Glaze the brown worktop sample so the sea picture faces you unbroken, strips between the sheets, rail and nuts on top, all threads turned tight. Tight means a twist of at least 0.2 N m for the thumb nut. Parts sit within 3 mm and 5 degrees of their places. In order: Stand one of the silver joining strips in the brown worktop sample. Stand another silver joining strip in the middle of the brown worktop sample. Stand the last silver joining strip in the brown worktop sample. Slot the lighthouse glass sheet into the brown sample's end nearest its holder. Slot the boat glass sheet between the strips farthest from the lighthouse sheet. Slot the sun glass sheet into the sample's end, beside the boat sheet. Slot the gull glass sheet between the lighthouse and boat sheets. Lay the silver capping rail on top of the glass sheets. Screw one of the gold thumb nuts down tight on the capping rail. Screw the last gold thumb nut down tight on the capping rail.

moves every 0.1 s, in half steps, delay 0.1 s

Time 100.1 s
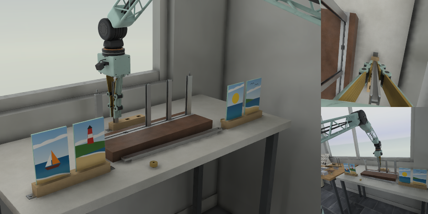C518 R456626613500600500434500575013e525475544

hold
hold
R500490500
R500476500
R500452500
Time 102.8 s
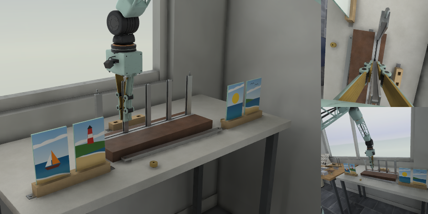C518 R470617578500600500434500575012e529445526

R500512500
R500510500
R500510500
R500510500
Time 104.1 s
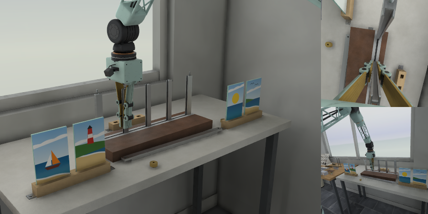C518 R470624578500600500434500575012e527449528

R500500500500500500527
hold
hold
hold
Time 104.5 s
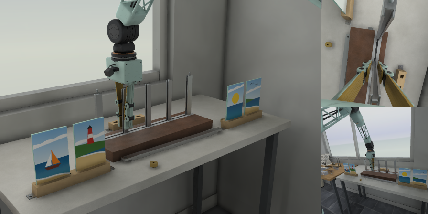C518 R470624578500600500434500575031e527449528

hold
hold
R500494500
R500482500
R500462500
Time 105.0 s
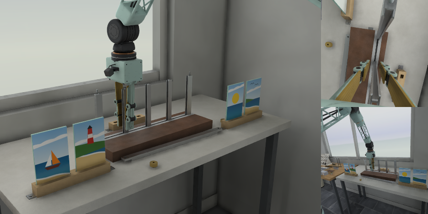C518 R470623578500600500434500575040e527449528

R500442500
R500418500
R500396500
R500382500
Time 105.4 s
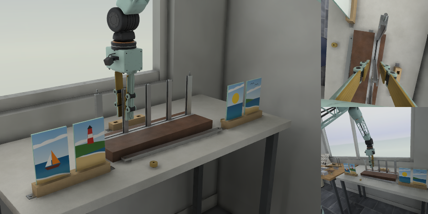C518 R470611578500600501434499575040e531441525

R500378500
R498390496
R495410490
R491436474
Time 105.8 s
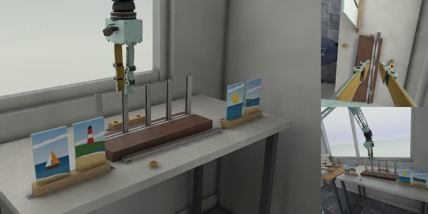C518 R470586578499600501434499575040e539427517

R485462451
R476484422
R466494400
R465498386
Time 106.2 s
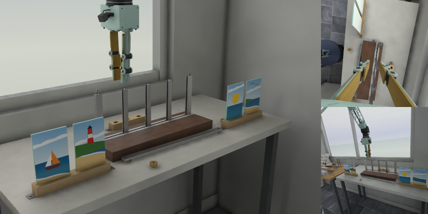C518 R466577568499600501434499575040e540420509

R464500379
R462500377
R463500376
R464504379
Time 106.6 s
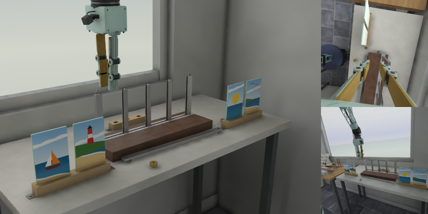C518 R459576543500600502434499575040e536415495

R465506383
R469520397
R476540422
R483552450
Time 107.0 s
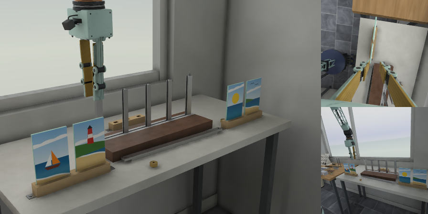C518 R451578518500600502434498575040e531414481

R493550475
R498538490
R499526499
R499512501
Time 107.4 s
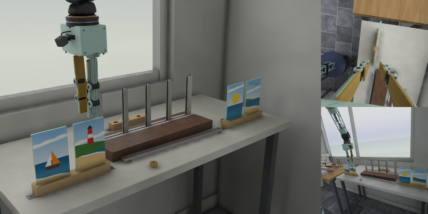C518 R449588510501600501434500575040e525419479

hold
hold
hold
hold
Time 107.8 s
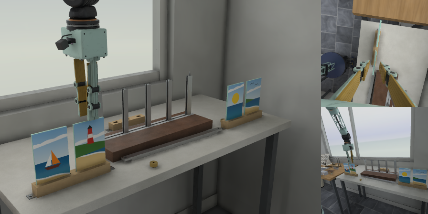C518 R449590511500600500434500575040e524419480

hold
R500514500
R499530501
R499558501
R500578500
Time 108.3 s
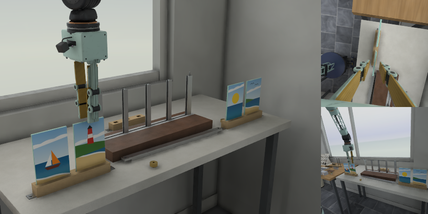C518 R449593511500600500434500575040e523421481

R500598500
R500602500499502501475
R500586500
R501562499
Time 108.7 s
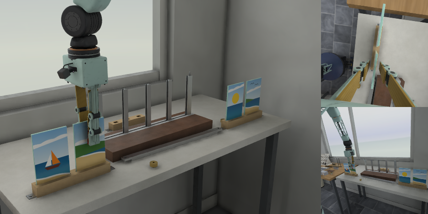C518 R449612511501600500435501576040e513433485

R501536499
R500520500
hold
hold
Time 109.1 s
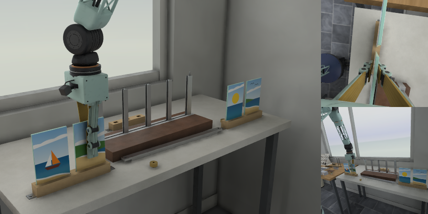C518 R449622511500600499435501576015e509439487

hold
R500500500500500500485
hold
hold
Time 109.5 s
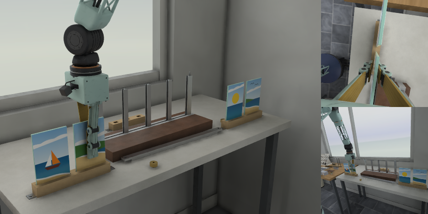C518 R449622511500600500435500576015e509439486

hold
hold
hold
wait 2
R500488500
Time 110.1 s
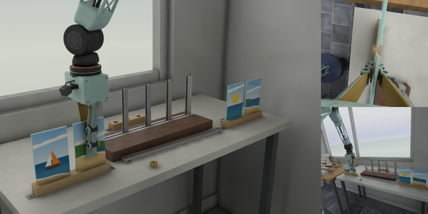C518 R449622511500600500435500576005e509439486

R500472500
R500446500
R500422500
R500398500
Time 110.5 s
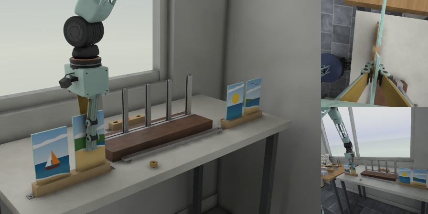C518 R449614511500600500435500576005e512435485

R500380503
R502370510
R503370521
R506376541
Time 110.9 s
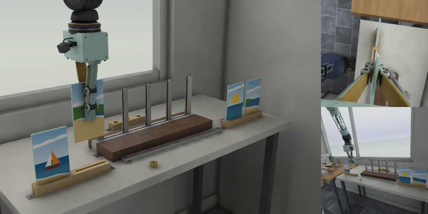C518 R449589512499600500435499576005e524421481

R509386562
R515406586
R517426604
R519450619
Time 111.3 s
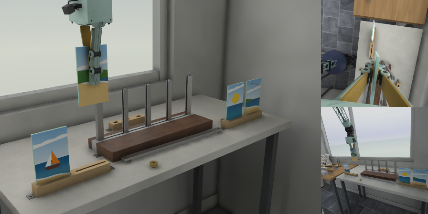C518 R452566526500600499435501576005e535411484

R521468626
R521486629
R521496623
R519510605
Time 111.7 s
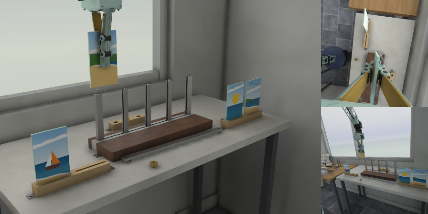C518 R456560553500600498435502576005e540414497

R514520583504498501500
R510532552
R504538525
R500530508
